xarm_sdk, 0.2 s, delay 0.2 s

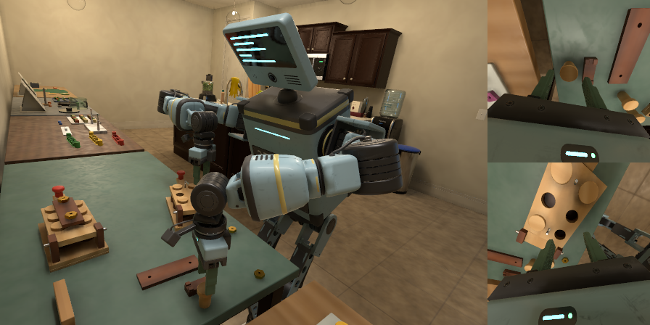R 351 -132 145, 0 -1 -100, -87 -49 1, 55. L 557 231 78, 0 0 -100, -31 -95 0, 55. Base. Camera 831 620 512, -64 -71 -31, -76 64 10
right.set_servo_cartesian([351.1, -131.9, 144.5, 179.6, -0.2, -60.8])
right.set_gripper_position(428)
left.set_servo_cartesian([556.7, 231.3, 77.8, 179.9, 0.1, -18.0])
left.set_gripper_position(425)
base.move(0.0, 0.0, 0.0)

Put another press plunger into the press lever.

right.set_servo_cartesian([368.8, -30.1, 134.2, 180.2, 0.0, -58.9])
left.set_servo_cartesian([556.5, 231.0, 78.9, 179.9, 0.0, -18.0])
base.move(-0.1, 0.0, 0.0)
